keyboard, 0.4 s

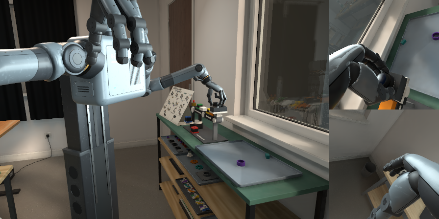R -76 -6 356, 1 100 0, 77 0 -64, 96, tips 17 -13 122, 29 106 123, 6 107 125, -18 107 121. L 295 263 1344, 0 100 1, -90 0 44, 32, tips 18 -24 123, 26 -70 124, 6 -75 123, -13 -41 63. Base. Camera 515, 0 21 98, 100 2 0

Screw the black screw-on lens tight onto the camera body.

L> a1 e12 j1 x17 thumb -1 -2 -1 index 0 3 -1 middle 0 2 0 ring 0 0 -3
